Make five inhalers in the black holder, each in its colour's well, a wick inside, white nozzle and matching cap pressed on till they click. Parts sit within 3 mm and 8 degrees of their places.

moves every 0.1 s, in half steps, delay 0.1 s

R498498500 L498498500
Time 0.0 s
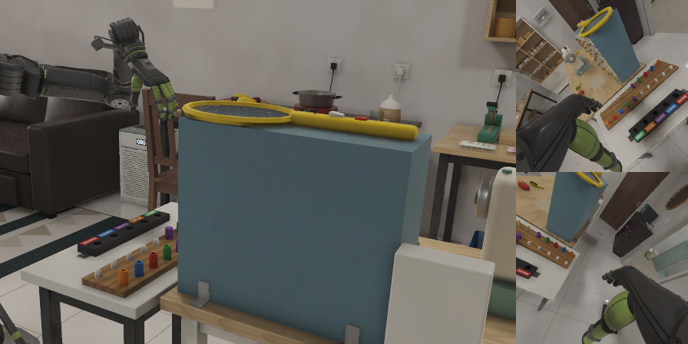C516 R365564510499600500581501441096t515488623i521606624m504606625r487607622l472604602e289546480 L433564604500600501419500559096t515512623i521394624m504394625r487393622l472396602e396560677

Lm500502500
Li498500500m500519499r500511501l500502501
Li496500500m500544485r500542494l502524507
Li495500500m501556462r502564467l506554496
Lm502543456r503553448l507562468
Li498500500m502519467r502525453l504539454
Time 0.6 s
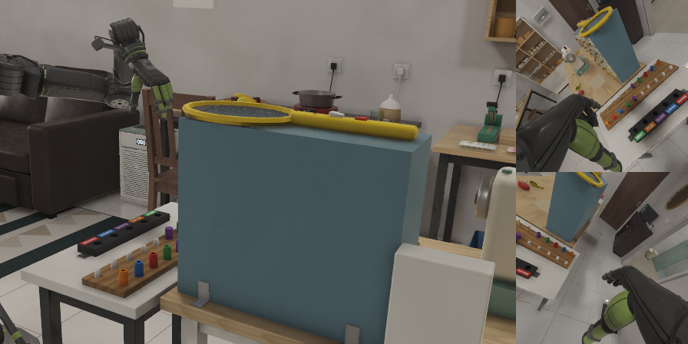C516 R365564509499600500581501441096t515488623i521606624m504606625r487607622l472604602e289546480 L433564604500600501419500559074t515512623i516395624m505452592r489456593l477448599e396560676

Lr501504475l502513464
Lm501501493
Lm500500496r500500497
Ll501500498 B505500500
B516500500
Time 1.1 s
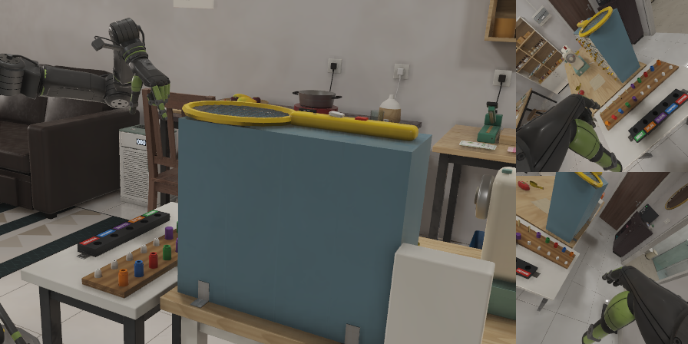C516 R365563509499600500581501441096t515488623i521606624m504606625r487607622l472604602e290546480 L433564604500600500419500559072t515512623i516395624m506456575r490460567l479461563e397560676

Ll500500498 B528500500
R505504493 L505502493l500500498 B534500500
B530500500
B517500500
Ll500500499
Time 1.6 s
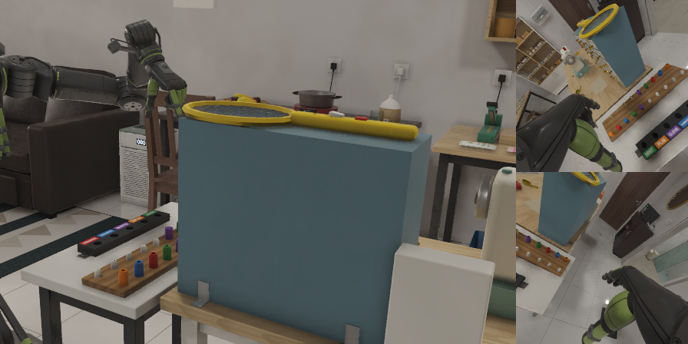C516 R379565499498600501581502441096t515488623i521606624m504606625r487607622l472604602e301546471 L447565594499600501419499559072t515512623i516394624m506456575r490460566l479461560e408560668

hold
hold
hold
hold
hold
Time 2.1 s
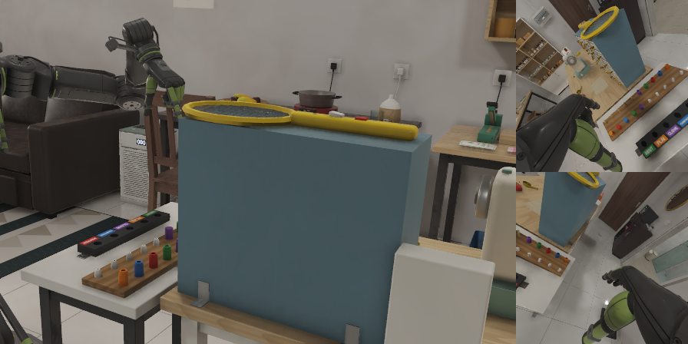C516 R376564501499600500581501441096t515488623i521606624m504606625r487607622l472604602e301546472 L445564596500600501419500559072t515512623i516395624m506456575r490460566l478461560e408560668

hold
hold
hold
L496498497t500499500i500501500
L499502484500502500500t500488501i500511501
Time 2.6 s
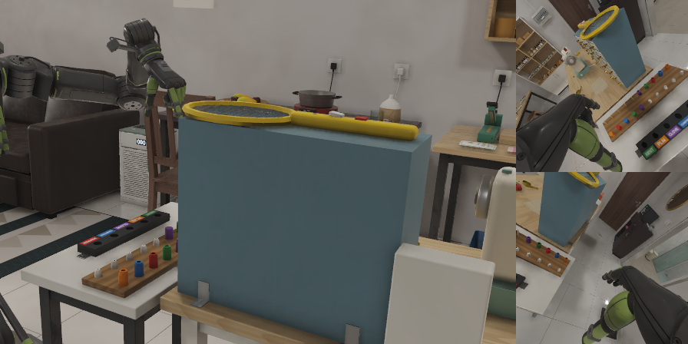C516 R376564501499600500581501441096t515488623i521606624m504606625r487607622l472604602e301546472 L444564596500600500419500559072t515512623i516395624m506456575r490460566l478461560e408560668

L501506465t500489501
L501512445500504500500t500485501i500515501
L502516431500506498500t500487500i500514500
L502522417498506498500t500487500i499514500
L502526409498506498500t500487500i500513500
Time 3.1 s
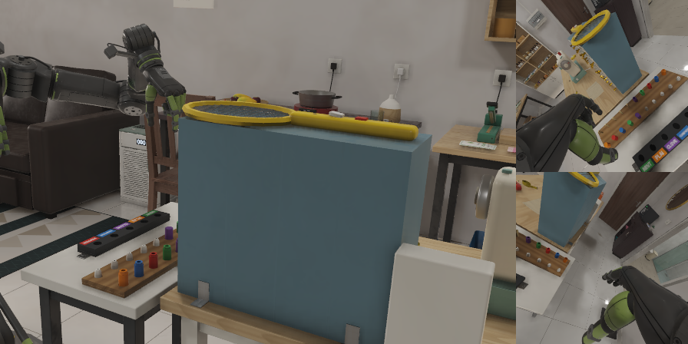C516 R376564501499600500581501441096t515488623i521606624m504606625r487607622l472604602e301546472 L446568580500600500422500563041t515492624i515417625m506456575r490460566l478461560e412563655

L502528407498508498500t500488500i500513500
L504530407498508498500t500490500i500505500
L504534407498508498500t500492500i500505500
L504536411498506498500t500500499i500504500m500500499
L503540413498506498500t501489498i502516497m500500497r500499498l501499498
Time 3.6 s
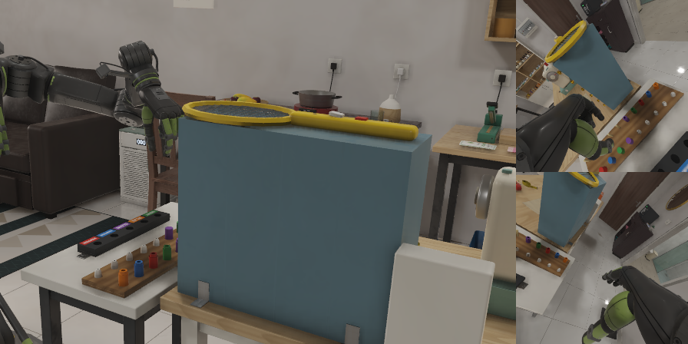C516 R376564501499600500581501441096t515488623i521606624m504606625r487607622l472604602e301546472 L448578554501600500426501568021t515478624i515428625m506456574r490460566l478461560e414567635

L503544413498508498500t500496499i500504499m500500499r500500499l501500500
L503548415498508498500t501484497i501513497m500500498r500500498l500500498
L504552419496508497500t499504501i498493502m500500502r500500501l500500501
L505562425496508499500l500500501
L503568435498506500500i499491502
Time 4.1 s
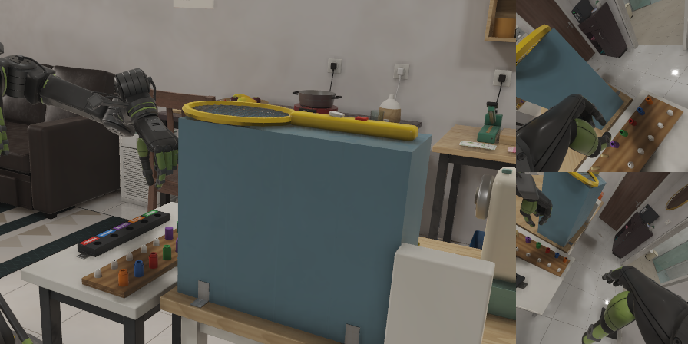C516 R376564501499600500581501441096t515488623i521606624m504606625r487607622l472604602e301546472 L450593531501600499432502573013t515473624i515433625m506456574r490460566l479461559e411571617

L502570449498506498500
L501568464498506498500
L502558480498504500500
L500544492498502500500
L500526498498502498500
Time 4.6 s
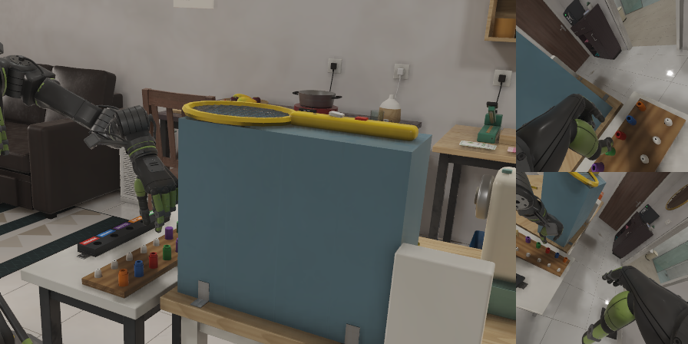C516 R376564501499600500581501441096t515488623i521606624m504606625r487607622l472604602e301546472 L451609522502600498435502576019t515477624i515430626m506456574r490460566l479461560e407576610

L500512500
L500504502
hold
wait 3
L498496502
L497494504
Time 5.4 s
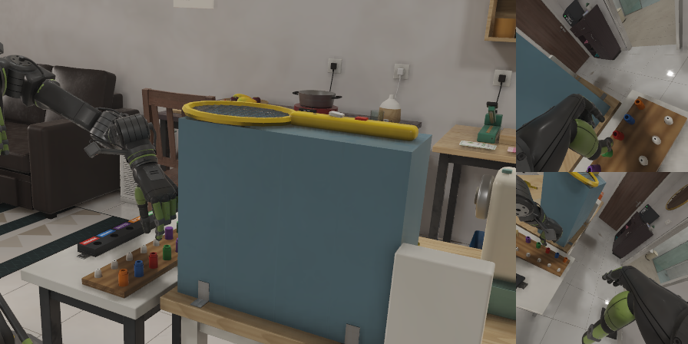C516 R376564501499600500581501441096t515488623i521606624m504606625r487607622l472604602e301546472 L451612522503600498436503576019t515477624i515430626m506456574r490460566l479461560e406578611

hold
hold
hold
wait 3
L500514502t501498500i500503500
L500532500t501494499i501507498m500500498r500500498l500500498e496508501
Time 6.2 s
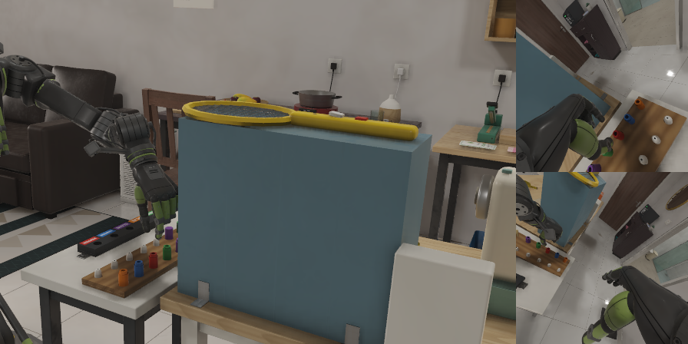C516 R376564501499600500581501441096t515488623i521606624m504606625r487607622l472604602e301546472 L451613522503600498436503576019t515477624i515431626m506456574r490460566l479461560e406578611

L500540500t501498500i500502500m500501500r500501500l501500500
L502540502498500502500t500495499i500505499m500500498r500500499l500500499
L500542502t500501501i499498501m500500501r500500501l500500501
L500538500t500496499i500504499m500500499r500499499l500500499
L498526500t500501500i499500500m500500501r500500501l500500501
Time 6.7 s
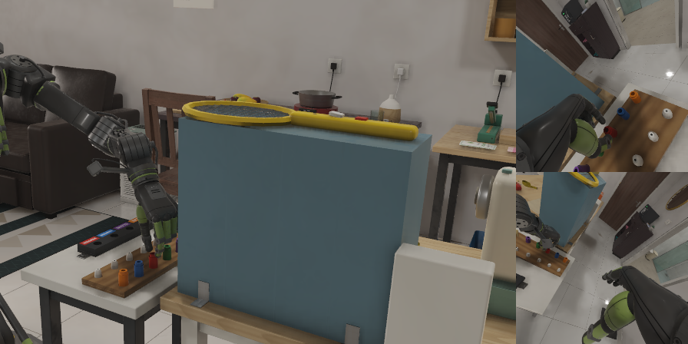C516 R376564501499600500581501441096t515488623i521606624m504606625r487607622l472604602e301546472 L451625522502600497436503576013t515473624i515435625m506457573r490460565l478461559e404582611

L498512502t500495499i500506499m500500499r500500499l501500499
L498502502t500500501i500499500m500500501r500500501l500500501
Lt500496499i501504499m500500499r500500498l500500499
Lt500503501i500496501m500500501r500500501l500500501
Lt500497501i500501501
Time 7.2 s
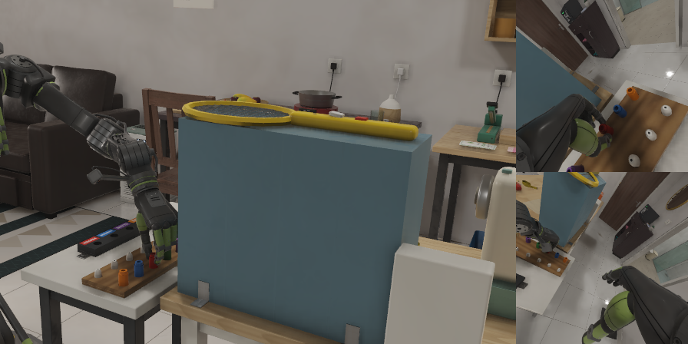C516 R376564501499600500581501441096t515488623i521606624m504606625r487607622l472604602e301546472 L451627522502600497436504576008t515470623i516438624m506457573r490460565l478461559e404583611

hold
Lt500496500i500504500
Lt500494500i500505500
Lt500498500i500501500
Lt500494498i500505498m500500499r500500499l500500499
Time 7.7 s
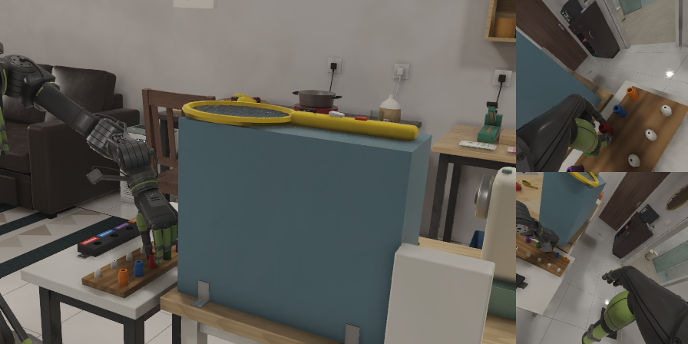C516 R376564501499600500581501441096t515488623i521606624m504606625r487607622l472604602e301546472 L451626522502600497436504576006t515468625i515438626m506457574r490460566l479461560e404583611

Lt500492497i501507497m500500497r500500497l501500497
hold
L500492502t500491498i501508498m500500497r500500497
L500478502m500500497r500500497l501500497
L488466510t501492498m500500497
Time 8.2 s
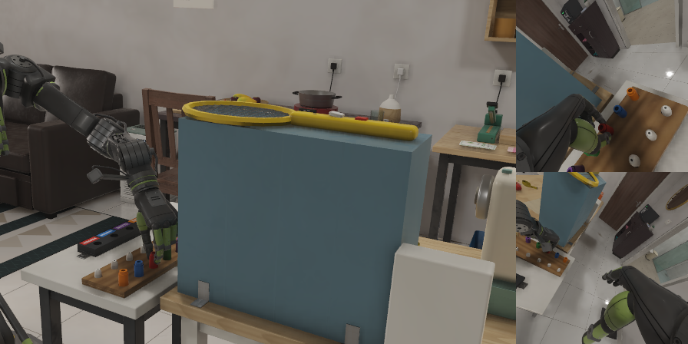C516 R376564501499600501581501441096t515488623i521606624m504606625r487607622l472604602e301546472 L451625522502600497436504576005t515467624i515439625m507456570r490460562l479461556e404582611

L469460522m500500497r500500497
L447464538m500500497r500499497l500499498
L428476553
L416490561t501492498m500500497e502520570
L414500562m500499498r499499499l500499499
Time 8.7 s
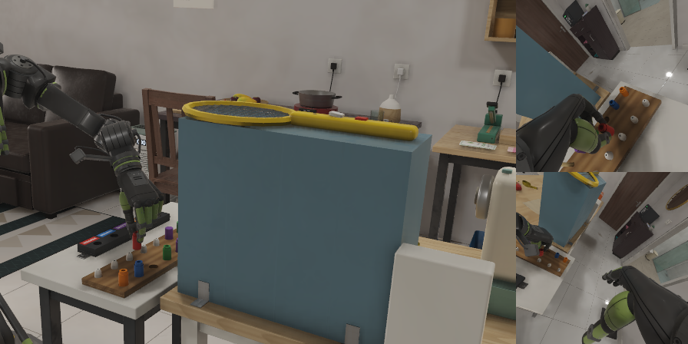C516 R376564501499600501581501441096t515488623i521606624m504606625r487607622l472604602e301546472 L436617532502600496436504576005t515467624i515439625m507456566r490459559l479460553e406586626

L416506561502500500500
L424512554
L436514544r500499499
L453514533
L469512522
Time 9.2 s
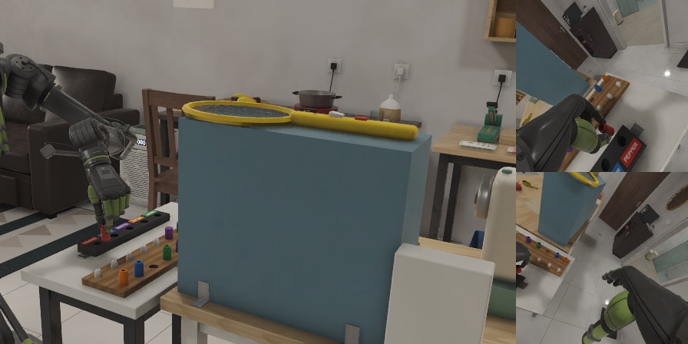C516 R376564501499600500581501441096t515488623i521606624m504606625r487607622l472604602e301546472 L417620545503600497436504577005t515467625i515439625m507455565r490458558l478459552e403591639

L483510513
L493506505
L496502501
hold
hold
hold
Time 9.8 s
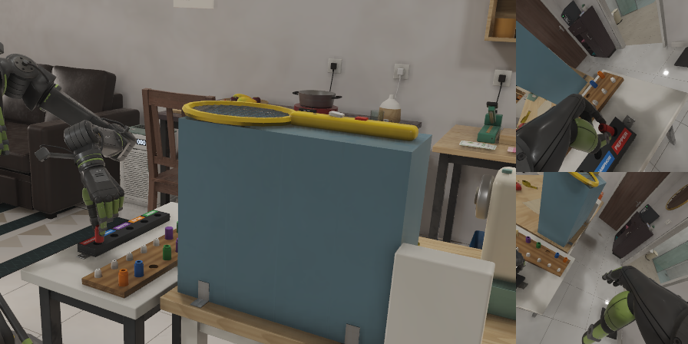C516 R376564501499600500581501441096t515488623i521606624m504606625r487607622l472604602e301546472 L415622546502600498436503577005t515467625i515439625m507455565r490458558l479459552e402592640

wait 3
L496498499
L494498499
L494498499
L496500501
L498502502
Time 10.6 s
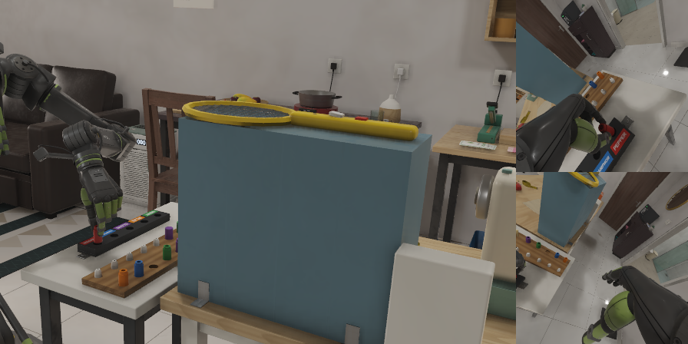C516 R376564501499600500581501441096t515488623i521606624m504606625r487607622l472604602e301546472 L414622546502600498436503577005t515467625i515439625m507455565r490458558l479459552e402592640

L498504502
L498506500
L500508500
L500510502
L500510502
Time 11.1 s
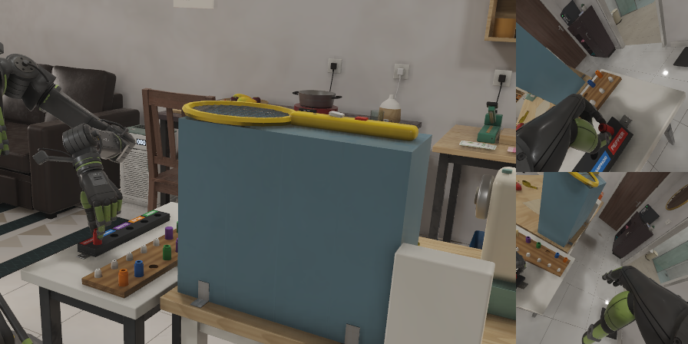C516 R376564501499600500581501441096t515488623i521606624m504606625r487607622l472604602e301546472 L414625546502600498436503577005t515467625i515439625m507455565r490458558l479459552e401593640

L500508500
L498506500
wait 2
Lt501493498i501507498
Lt500497499i500503499
Lt500501500i500499500
Lt500503500i500497500
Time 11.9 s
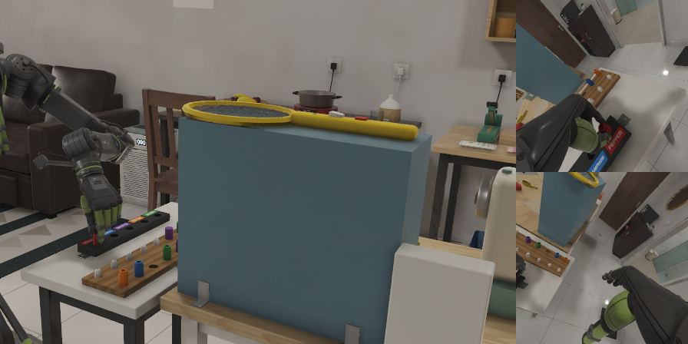C516 R376564501499600500581501441096t515488623i521606624m504606625r487607622l472604602e301546472 L414626546502600498436503577006t515468625i515438625m507455565r490458558l479459552e401594640

Lt500504500i500495500
Lt500504500
Li499498500m500500502r500500502l500500502
Lt500502500r500500503l501502503
L500496502t500502500i500499500m500502505r500501504l501503503
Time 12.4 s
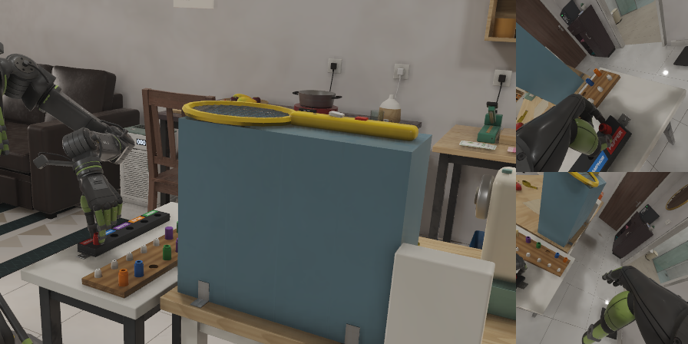C516 R376564501499600500581501441096t515488623i521606624m504606625r487607622l472604602e301546472 L414626546502600498436503577013t515472625i515433625m507455566r490458559l478459554e401594640

L500482502t500505500i500496500m500501504r500500502l501502503
L500462502t500504500r500500502l500501503
L516458483m500500502r500500502l500500502
L538464455m499500502l500500502e518476453
L556476434m499500502r500500502
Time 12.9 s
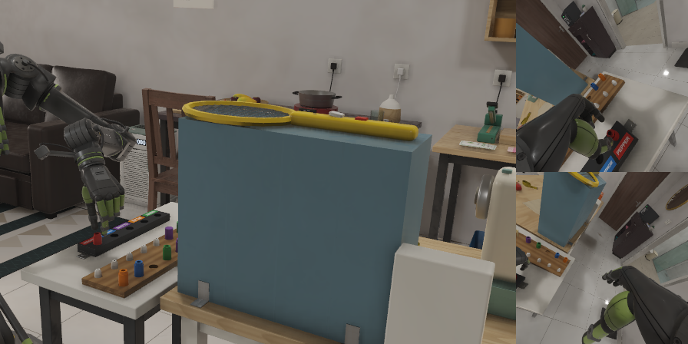C516 R376564501499600500581501441096t515488623i521606624m504606625r487607622l472604602e301546472 L419619541502600497436503577019t515476625i515429625m507457571r490459563l479462558e404590635

L564486425m500500502r500500502
L564492423m500500502l500499501
L564494423m500500502
L564498427r500501501
L556502434m500499501
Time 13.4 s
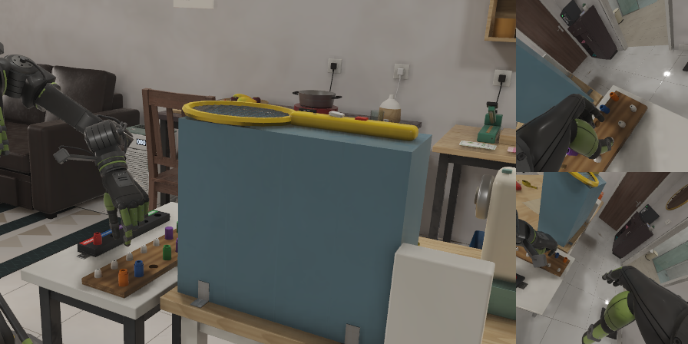C516 R376564501499600500581501441096t515488623i521606624m504606625r487607622l472604602e301546472 L437617521501600498436503577019t515477625i515429625m506457573r490459565l478461559e404583613

L545504448r500501501
L534506462
L521506478m500500501
L510506490
L505504497
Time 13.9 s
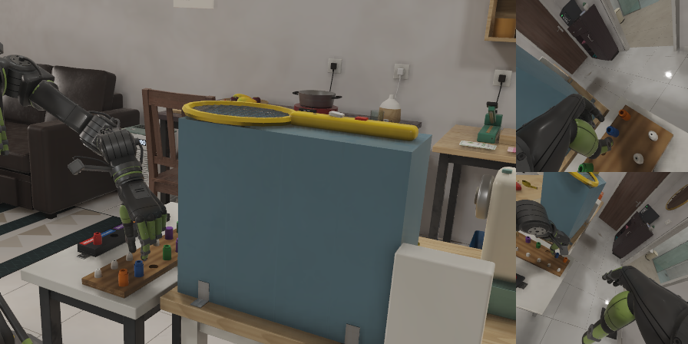C516 R376564501499600500581501441096t515488623i521606624m504606625r487607622l472604602e301546472 L446619511502600498436503576019t515477625i515429625m506457574r490460566l478461559e402579602

L500500500
hold
hold
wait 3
L500518502t500497500i500503500
L499536504t501493499i501507499m500500498r500500498l500500499
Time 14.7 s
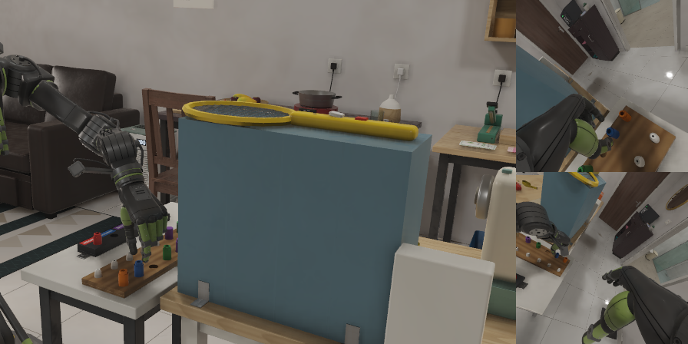C516 R376564501499600501581501441096t515488623i521606624m504606625r487607622l472604602e301546472 L446620511502600497436504576019t515477625i515429625m506457574r490460566l478461559e401580601

L497534504t500498500i500502500m499500500r499500500l501500500
L498520502t501494499i501506499m500500499r500500499l501500499
Lt500499500i500501500m500500501r500500501l500500501
Lt500495499i500506499m500500498r500499499l500500499
Lt499500500i499500500m500500501r500500501l500500501
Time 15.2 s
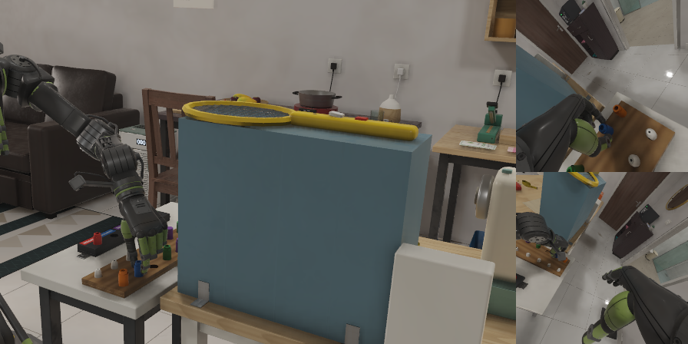C516 R376564501499600501581501441096t515488623i521606624m504606625r487607622l472604602e301546472 L446627511502600497436504576010t515470624i516435625m506457573r490460565l479461559e400582601

L500498502t500495499i500504499m500500498r500500498l500500499
Lt500498501i500502501m500500502r500500501l500500501
hold
Lt500502500i500498500
Lt500497498i500502498m500500499r500500499l501500499
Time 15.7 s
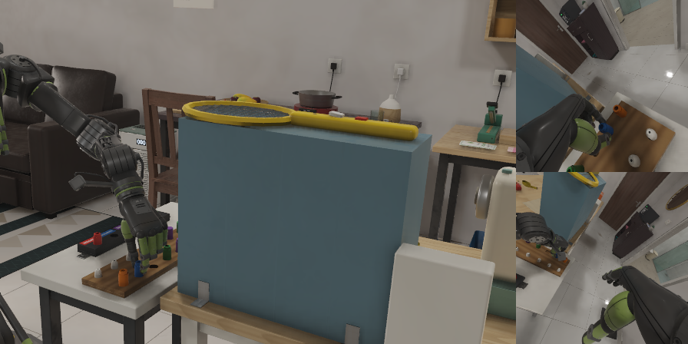C516 R376564501499600501581501441096t515488623i521606624m504606625r487607622l472604602e301546472 L446627511502600497436504576006t515468625i515438626m506457574r490460566l478461560e400582601

L498496502t501495498i501504498m500500497r500500497l501500497
L498486502t501492499i501507499
L497472505m500500497r500500497l501500497
L489462524t500494499m500500497r500500497l500500498e519492528
L478462547m500500497l500500498
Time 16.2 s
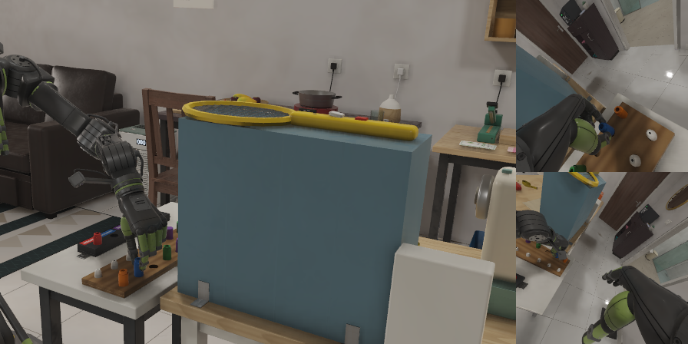C516 R376564501499600501581501441096t515488623i521606624m504606625r487607622l472604602e301546472 L445623512502600497435504576005t515467624i516438625m506457571r490460562l479461556e402581604

L468470569m500500497r500500497l500500498
L459480584m500500497l500499498
L455490593
L454498595m500500497r500499498l500499498
L455502593
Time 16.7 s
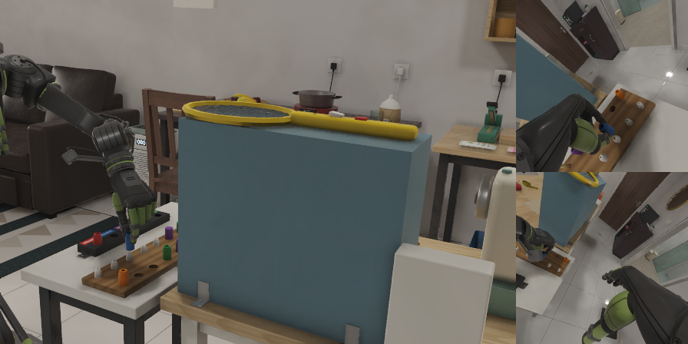C516 R376564501499600501581501441096t515488623i521606624m504606625r487607622l472604602e301546472 L435617532503600497436504576005t515467624i516438625m506457567r490460559l478460553e406587628

L455504591
L456508585m500499499r499498499l500499500
L460512576
L470512559
L478512540e495494546
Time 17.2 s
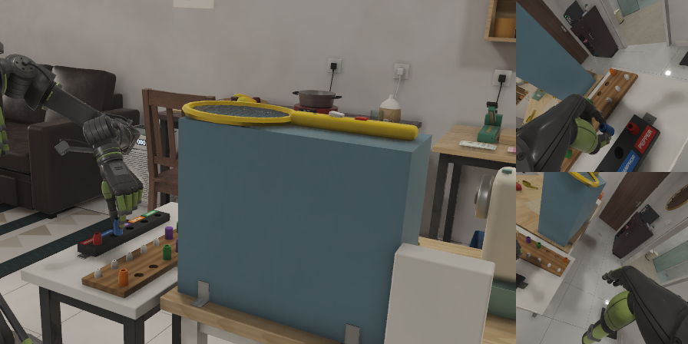C516 R376564501499600501581501441096t515488623i521606624m504606625r487607622l472604602e301546472 L423620554503600497436504577005t515467624i516438625m507456564r490458557l478459552e403589650

L487510524e496494528
L493508513
hold
hold
hold
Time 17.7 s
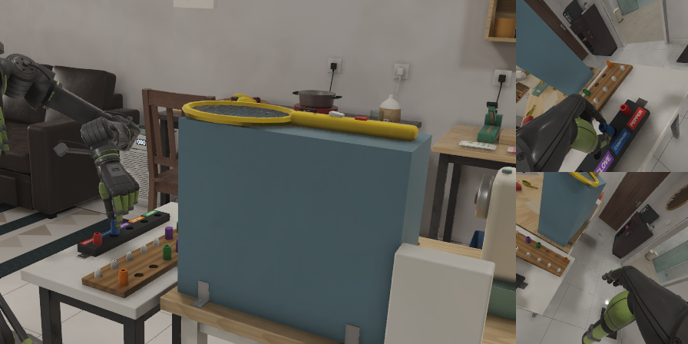C516 R376564501499600500581501441096t515488623i521606624m504606625r487607622l472604602e301546472 L421622559502600497436503577005t515467624i516438625m507456564r489458557l478459552e402588653

hold
hold
L498498500
hold
L498498500
hold
L498498500
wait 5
L496500501
L496504501
L498506502
L498506500t501494498
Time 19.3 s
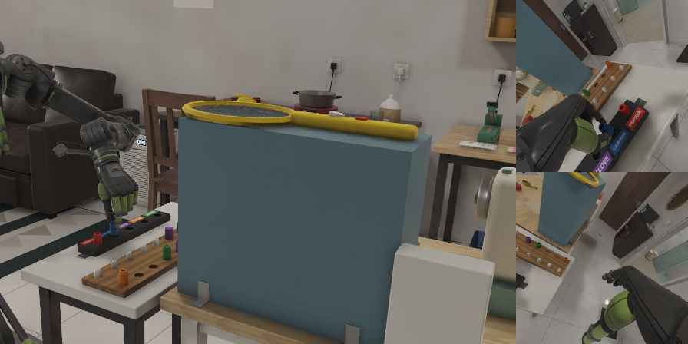C516 R376564501499600500581501441096t515488623i521606624m504606625r487607622l472604602e301546472 L421623558502600497436503577005t515467624i516438625m507456564r489458557l478459552e402589653

L498508500
L498508502
L500508502
L500510502
hold
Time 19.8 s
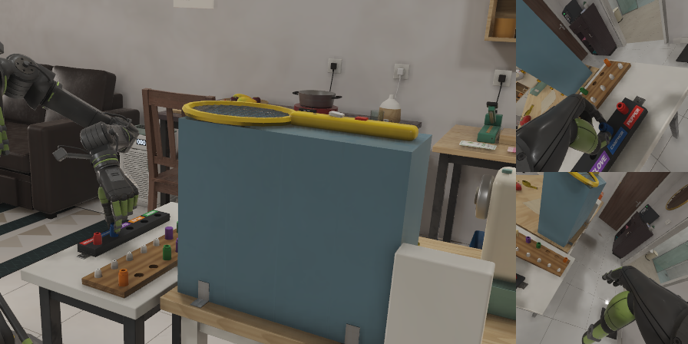C516 R376564501499600500581501441096t515488623i521606624m504606625r487607622l472604602e301546472 L421625559502600498436503577005t515467624i516438625m507456564r489458557l478459552e401590654

L498500500
L498498500
hold
Lt501495499
Lt501498499i500503499
Lt500501500i500499500
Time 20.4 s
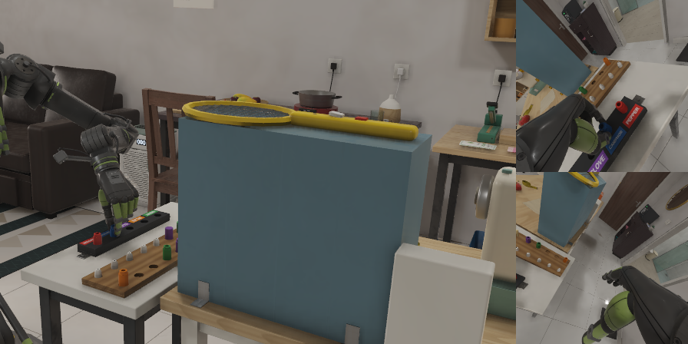C516 R376564501499600500581501441096t515488623i521606624m504606625r487607622l472604602e301546472 L421626558502600498436503577005t516467624i516438625m507456564r489458557l478459552e401590654

Lt500502500i500497500
Lt500503500i500496500
hold
Lt500503500m500500502r500500502l500500502
L498484502t500506500i500495500m500500506l500500503
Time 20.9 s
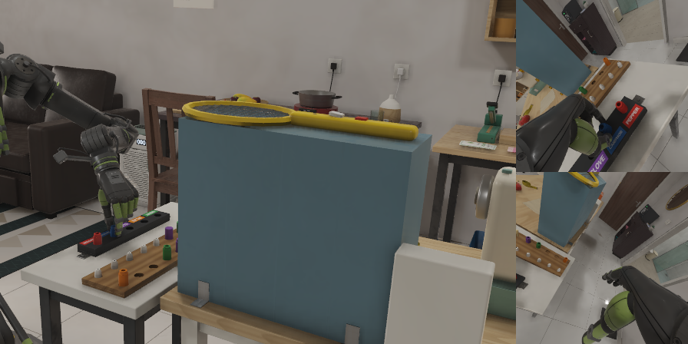C516 R376564501499600500581501441096t515488623i521606624m504606625r487607622l472604602e301546472 L421626558502600497436503577011t515471624i516434625m507456564r490458558l478458553e401590654

L500464502m500501507r501503504l501502504
L522456492i499497500m500500504r501502504l500501503
L551464480i499499500m500500505r500501503
L573476470m500500502r500500502l500500502
L586484466m500500502r500500502
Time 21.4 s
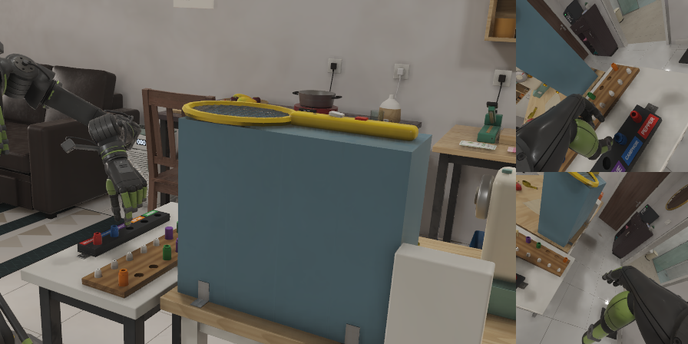C516 R376564501499600500581501441096t515488623i521606624m504606625r487607622l472604602e301546472 L431618555502600498436503577018t515476624i515430625m507456573r490460563l478460557e405586648

L589490465m500500502r500500502
L589494463r500500502l501500501
L584500466r500500502
L577502471
L560504475l500501501
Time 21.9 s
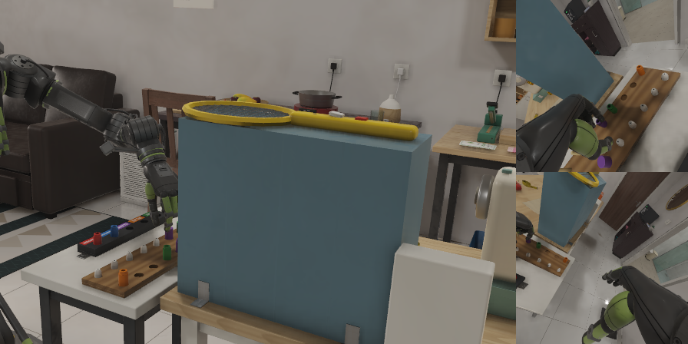C516 R376564501499600500581501441096t515488623i521606624m504606625r487607622l472604602e301546472 L455618546502600498436503576018t515476624i515430625m507456574r490460566l479460559e408582633

L544506482
L527506489
R498498502 L513506495
hold
L500500502
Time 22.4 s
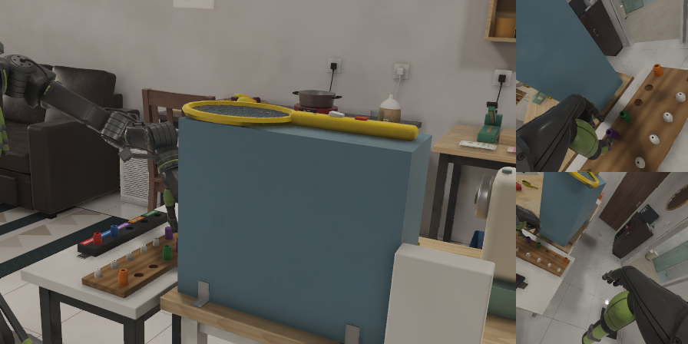C516 R376564501499600500581501441096t515488623i521606624m504606625r487607622l472604602e301546472 L463620543502600497436503576018t515476624i515430625m507456574r490460566l478461560e408581627

hold
hold
hold
L498498500500502500500
hold
hold
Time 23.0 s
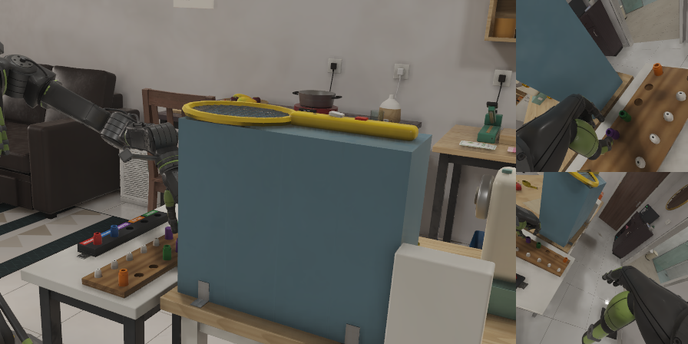C516 R376564501499600500581501441096t515488623i521606624m504606625r487607622l472604602e301546472 L463620543502600497436504577018t515476624i515430625m507456574r490460566l478461560e408581627

hold
L497514504t500499500i500502500
L497532505t500495499i501506499m500500498r500500498l501500498
L497532505t500499500i500501500m499500500r499500500l501500500
L498520502t500496499i501505499m500500498r500500499l500500499
L498508500t500502501i500499501m500500501r500500501l500500501
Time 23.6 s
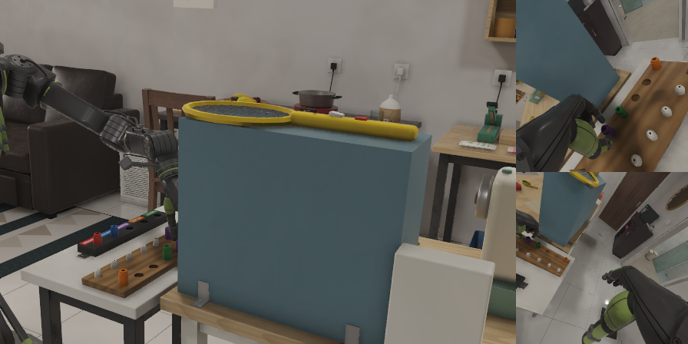C516 R376564501499600500581501441096t515488623i521606624m504606625r487607622l472604602e301546472 L462626543502600497436504577014t515473623i516433625m506457574r490460565l479461559e407583628

Lt500497500i500504499m500500499r500500499l500500499
Lt500496500i500505499m500500497r500500497l501500497
Lt500499500i500501500m500500501r500500501l500500501
Lt500497500i500503500m500500499r500499500l501500500
Lt499498501i499501501m500500503r500500503l500500502
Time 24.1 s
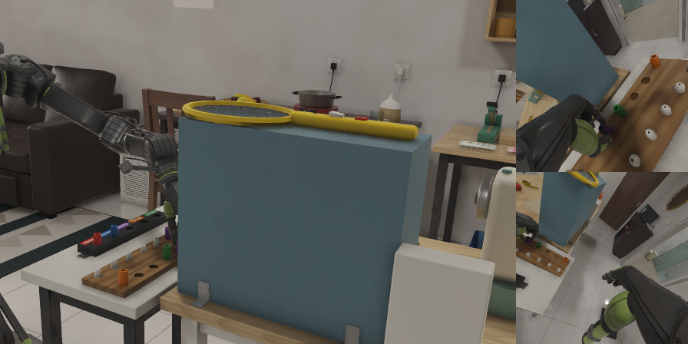C516 R376564501499600500581501441096t515488623i521606624m504606625r487607622l472604602e301546472 L462626543502600497436504577009t515471624i516436625m507457572r490460564l479461558e407584628

Lr500500501l500500501
Lt500497501i500503501
Lt500495500i500504500
Lt500499500i501505500
Lt501495498i501504498m500500499
